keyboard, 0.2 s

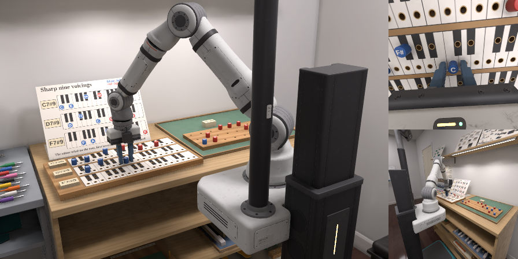R -260 547 1263, 1 100 0, 86 0 51, 27. Base. Camera 586, -1 33 94, 100 2 0

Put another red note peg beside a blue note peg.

> r4
